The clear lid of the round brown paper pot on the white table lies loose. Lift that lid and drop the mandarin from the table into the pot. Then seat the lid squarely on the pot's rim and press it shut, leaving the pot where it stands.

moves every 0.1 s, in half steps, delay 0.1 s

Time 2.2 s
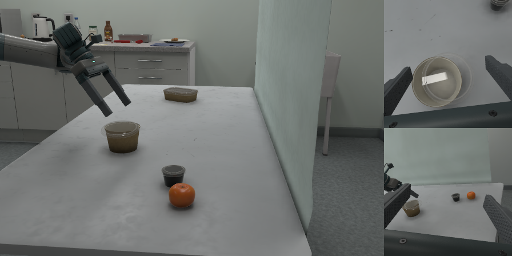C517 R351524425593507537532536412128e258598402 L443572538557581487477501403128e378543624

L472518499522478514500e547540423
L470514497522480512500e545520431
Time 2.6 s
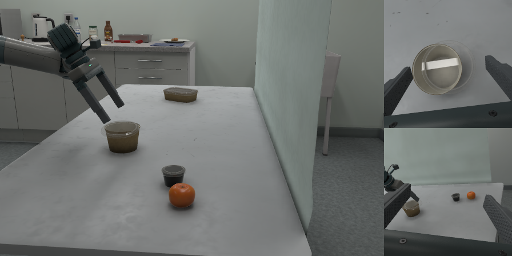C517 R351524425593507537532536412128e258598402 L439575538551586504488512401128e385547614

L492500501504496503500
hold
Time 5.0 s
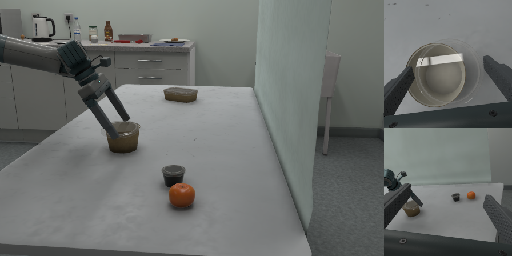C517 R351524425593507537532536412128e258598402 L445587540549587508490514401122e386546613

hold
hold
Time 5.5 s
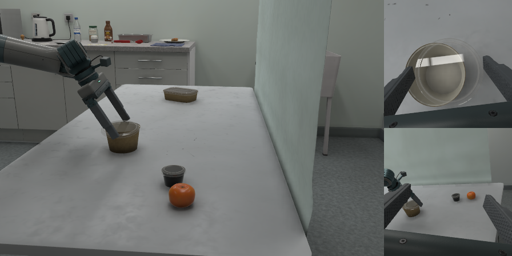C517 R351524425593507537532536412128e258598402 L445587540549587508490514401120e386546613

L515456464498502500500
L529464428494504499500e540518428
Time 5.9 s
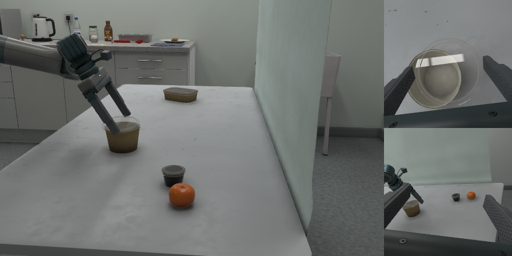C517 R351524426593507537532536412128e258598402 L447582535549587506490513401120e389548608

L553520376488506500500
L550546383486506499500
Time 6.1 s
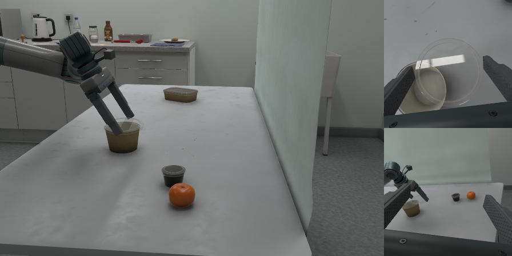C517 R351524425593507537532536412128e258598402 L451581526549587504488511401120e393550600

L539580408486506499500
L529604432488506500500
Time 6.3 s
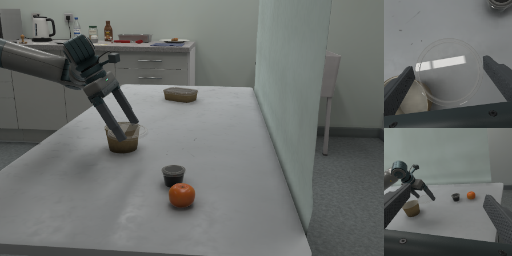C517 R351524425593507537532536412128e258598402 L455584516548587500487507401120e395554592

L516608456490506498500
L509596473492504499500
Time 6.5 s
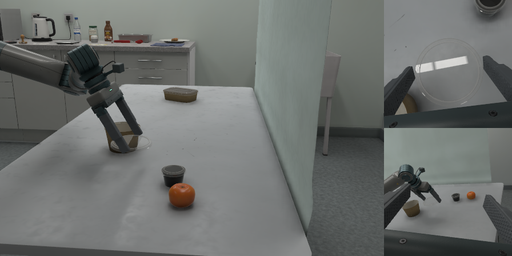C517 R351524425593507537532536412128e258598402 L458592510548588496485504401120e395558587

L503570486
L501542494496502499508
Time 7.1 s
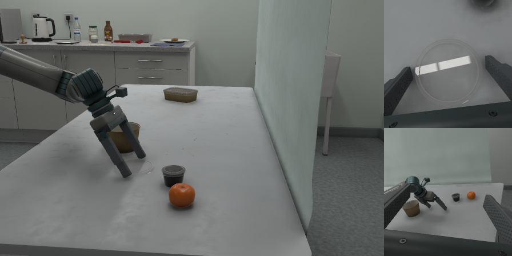C517 R351524425593507537532536412128e258598402 L460605506548587492483500401128e392564587

hold
L498482498500500500500
L503462492500504500500
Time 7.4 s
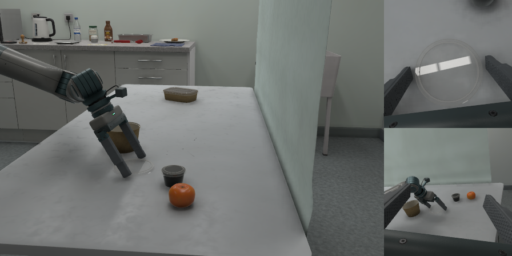C517 R351524425593507537532536412128e258598402 L460605506548587492483500401128e392564588

L518434471498514498500
L532414447499526496460
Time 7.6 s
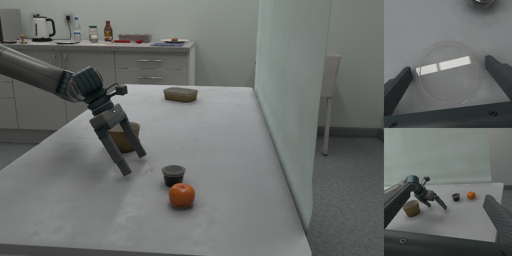C517 R351524425592507537532536412128e258598402 L460603506548587491482500402128e392563587

L547408423499536496460
L556410405497542493471
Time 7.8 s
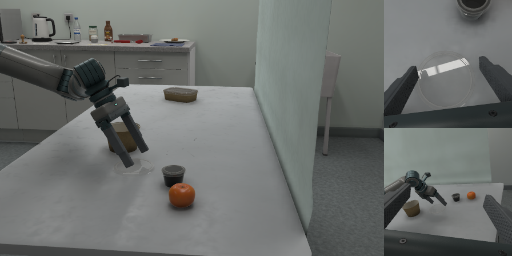C517 R351524426593507537532536412128e258598402 L463596501548587487475500403092e394561585

L564426392497546493500
L570442385495548493500
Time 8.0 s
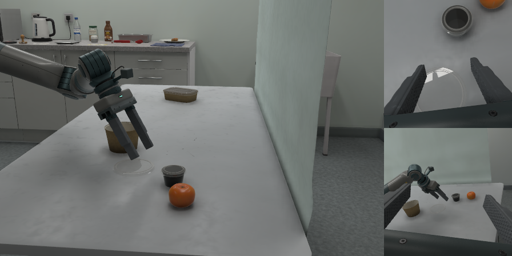C517 R351524425593507537532536412128e258598402 L468590494547586481464500407078e397558580

L573462379495548493500
L575478378495548493500
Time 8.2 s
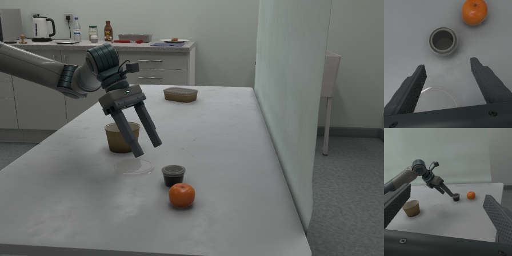C517 R351524425593507537532536412128e258598402 L474585485546585474452499412078e400556573

L573496379495546493500
L567510390496544491500
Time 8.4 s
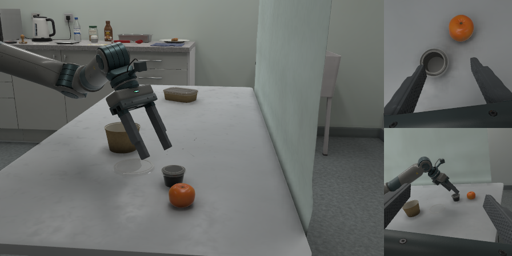C517 R351524425593507537532536412128e258598402 L480584475543584467440499420078e402554564

L548524415496538491500
L530532445497530493500
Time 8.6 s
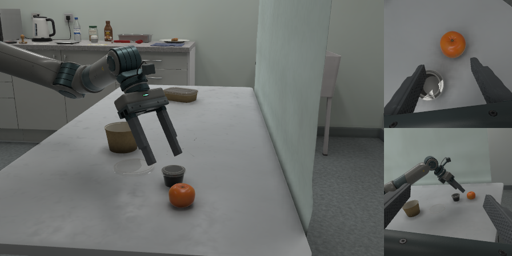C517 R351524425593507537532536412128e258598402 L485585466540583462431499427078e403551555

L515524472497520495500
hold
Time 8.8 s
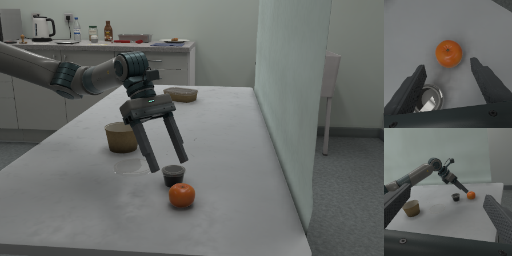C517 R351524425593507537532536412128e258598402 L488588462538582458425500433078e404551550

L501504496
hold
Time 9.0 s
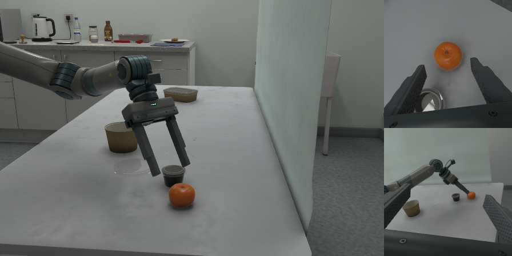C517 R351524425593507537532536412128e258598402 L489589461537582456423500436078e404551549

hold
hold
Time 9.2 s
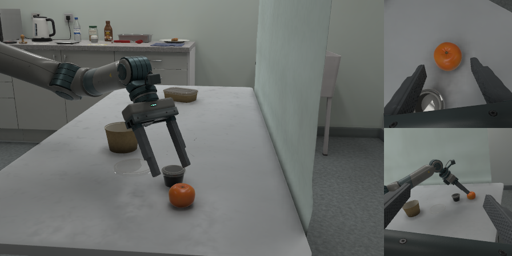C517 R351524425593507537532536412128e258598402 L489589461537582456423500436078e404551549

L503514492
L509532483502500500497
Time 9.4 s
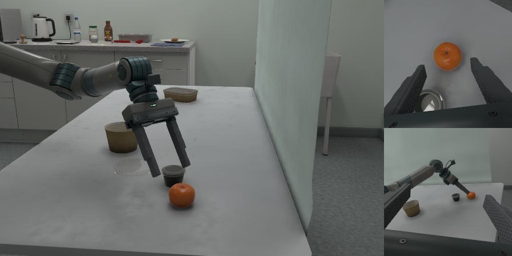C517 R351524425593507537532536412128e258598402 L489589461537582456423500436078e403551549

L520552471502500500496
L527564464
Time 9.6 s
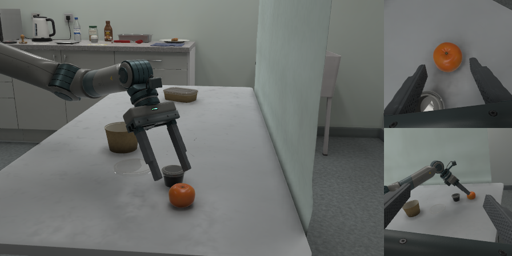C517 R351524426593507537532536412128e258598402 L490592459537582456423500436074e403551547

L526562466500498498497
L521552471
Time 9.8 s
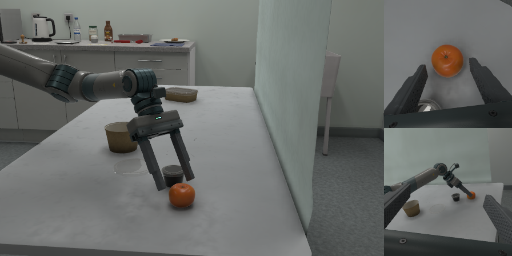C517 R351524425593507537532536412128e258598402 L492598456536582456423500436071e403552542

L511532482500500498497
hold
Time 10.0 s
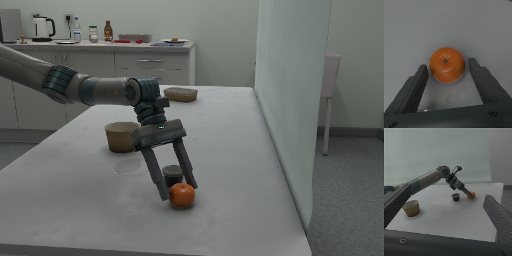C517 R351524425593507537532536412128e258598402 L494602454537582456424500436068e402552537

L500504498
L498498500500500500497
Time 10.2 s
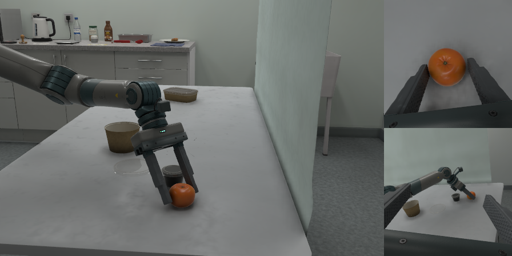C517 R351524425593507537532536412128e258598402 L495603453537582456423500436068e402551535

hold
L498496500500498500497
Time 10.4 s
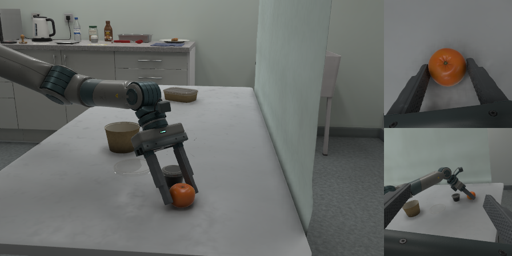C517 R351524425593507537532536412128e258598402 L495604453537582456423500436065e402551535

hold
L498496502500500500497
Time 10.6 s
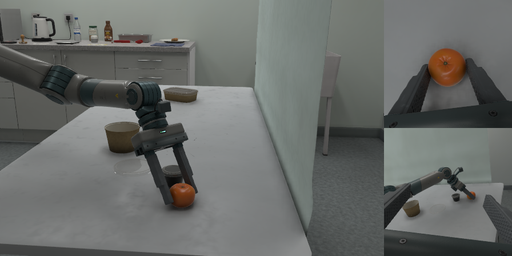C517 R351524425593507537532536412128e258598402 L495604453537582457424500436062e402551534

hold
hold
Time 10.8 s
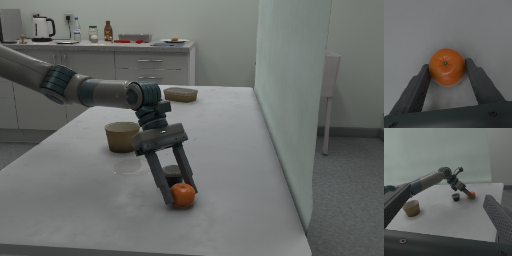C517 R351524425593507537532536412128e258598402 L495604453537582457424500436060e402551534

L496496501500500500497
hold
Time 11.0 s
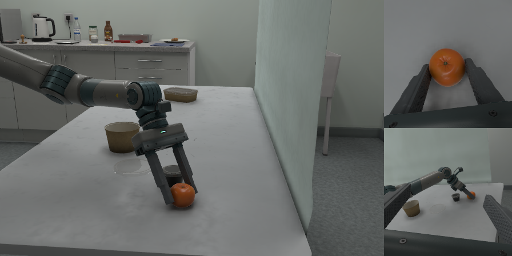C517 R351524425593507537532536412128e258598402 L495604453537582457423500436059e402551534

hold
hold
L495476503500498500500
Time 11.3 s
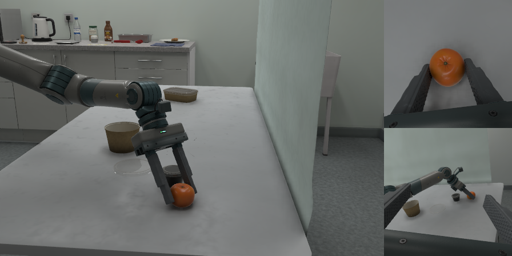C517 R351524425593507537532536412128e258598402 L495604453537582457423500436058e402551534

L492454511500496502500
L482422529503488505500
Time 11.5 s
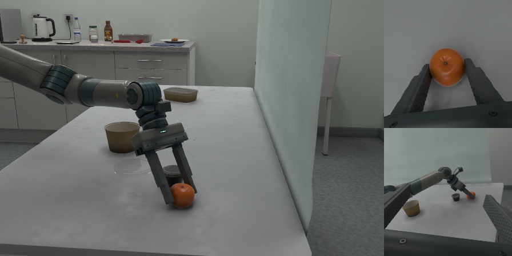C517 R351524425593507537532536412128e258598402 L495603453537582457424500436058e402551535

L471400550506480511500e513474539
L459388568507474516500e516470548
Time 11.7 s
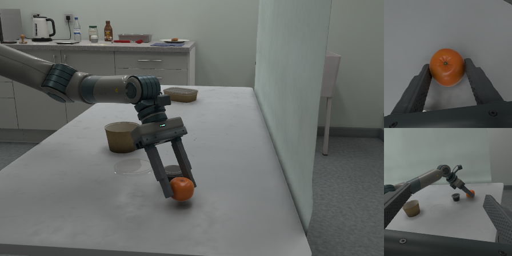C517 R351524425592507537532536413128e258598402 L494598455537583458425500434058e403550537

L452388585509470518500
L442404603509468518500
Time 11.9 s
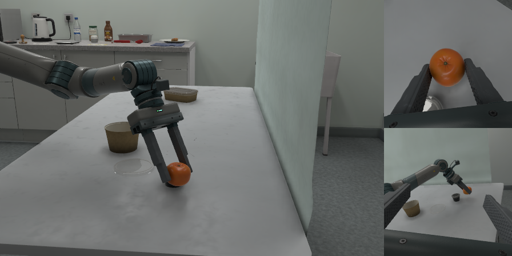C517 R351524425592507537533536413128e258598402 L492592458537584461428499430058e404548541

L434426618509466520500
L428450629509466520500
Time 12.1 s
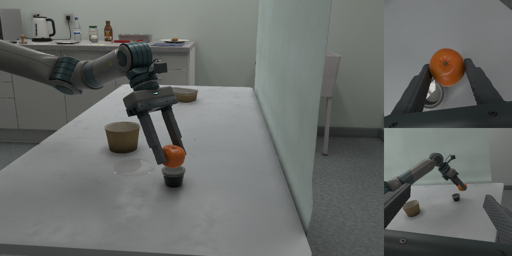C517 R351524425592507537533536413128e258598402 L487582467536587467436497423058e405546547

L422470636509468520500
L420486640511468520500
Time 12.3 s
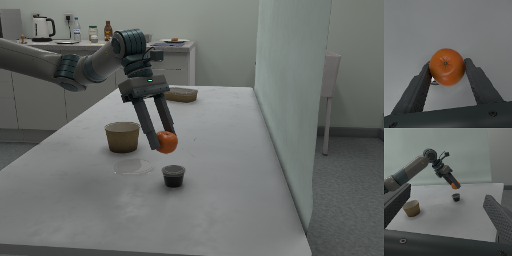C517 R351524425592507537533536413128e258598402 L482577476534590472444495417058e405545555

L419494642511470520500e483510603
L418500639511470520500
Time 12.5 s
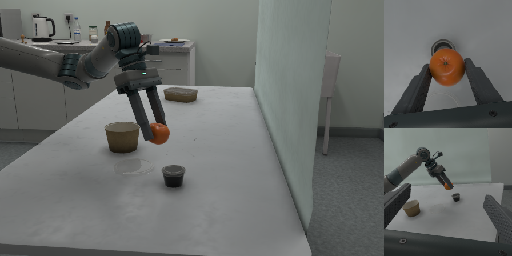C517 R351524426592507537533536413128e258598402 L476576487532592477451495413058e405545564

L418504639509470520500
L418504639509470520500e473486613
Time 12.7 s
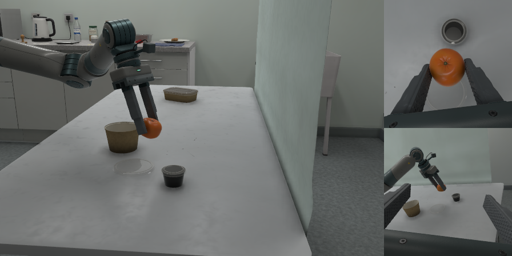C517 R351524426592507537533536413128e258598402 L470576498529594481459495409058e403546573

L417506641509470520500e470470621
L417508641511468520500e466462620
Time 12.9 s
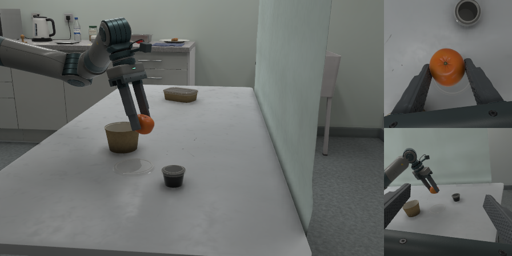C517 R351524425592507537533536413128e258598402 L464576509526595486467495406058e401546582

L418510639511468520500
L418510636509470520500
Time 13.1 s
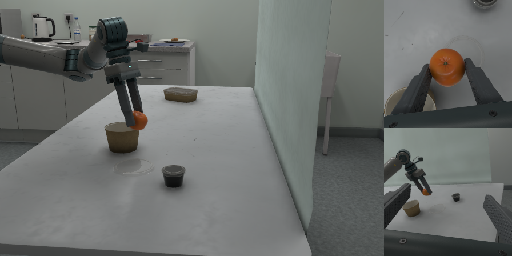C517 R351524426592507537533536413128e258598402 L458577520522597490475496403058e398543592

L424510628509472518500
L436508606507478516500
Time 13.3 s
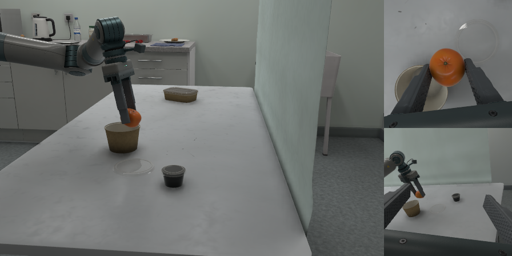C517 R351524425592507537533536413128e258598402 L452578531518598494484497401058e395540602

L451506580506482511500
L467502549
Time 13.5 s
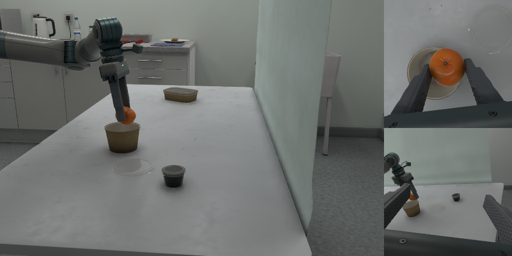C517 R351524426592507537533536412128e258598402 L447579541515599497491498400058e391536610

hold
hold
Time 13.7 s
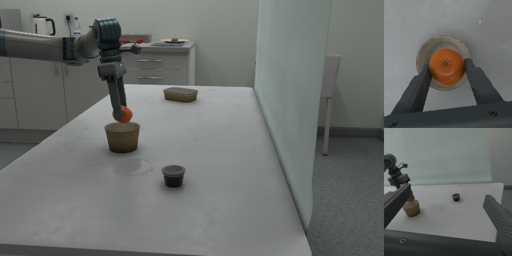C517 R351524426592507537533536412128e258598402 L444579546512599499495500400058e389534614

hold
L498498502500500502500
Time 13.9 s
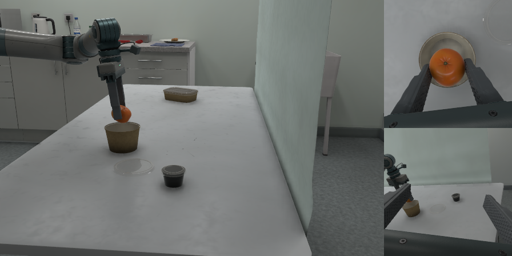C517 R351524425593507537532536412128e258598402 L443579546512599499496500400058e388533615

hold
hold
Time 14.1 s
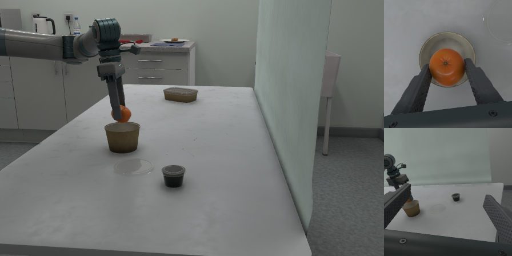C517 R351524425593507537532536412128e258598402 L443579547511599499496500400058e388533615

L500512500
L500530498
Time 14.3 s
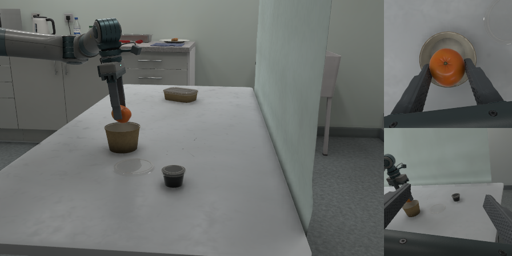C517 R351524425593507537532536412128e258598402 L443579547511599499496500400058e388533615

L502554498502500500500
L502572500
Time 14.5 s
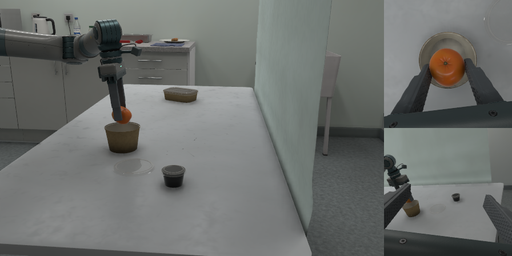C517 R351524425593507537532536412128e258598402 L443581547511599499496499400058e388533615

L502580500
L500580500500500500500
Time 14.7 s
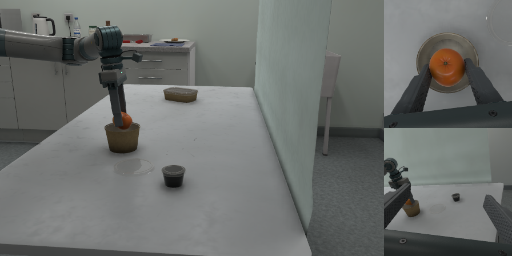C517 R351524425593507537532536412128e258598402 L444586547510599500496500400058e388535615

L500564500
L498548500
